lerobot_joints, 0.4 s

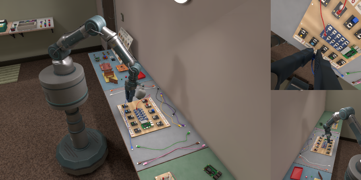R joints 65 52 91 -10 46 125, 248 -532 135, -18 7 -98, -3 -100 -6, 9. Torso joints 308. Base. Camera -499 -1428 1063, 54 60 -58, 73 -68 -3
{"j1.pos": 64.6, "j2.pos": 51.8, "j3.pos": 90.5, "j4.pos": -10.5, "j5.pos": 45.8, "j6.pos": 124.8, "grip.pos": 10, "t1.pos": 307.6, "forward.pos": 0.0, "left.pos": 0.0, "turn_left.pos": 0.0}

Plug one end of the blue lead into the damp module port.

{"j1.pos": 58.9, "j2.pos": 60.8, "j3.pos": 83.3, "j4.pos": -21.8, "j5.pos": 52.5, "j6.pos": 146.1, "grip.pos": 8, "t1.pos": 307.5, "forward.pos": 0.1, "left.pos": 0.2, "turn_left.pos": 0.0}
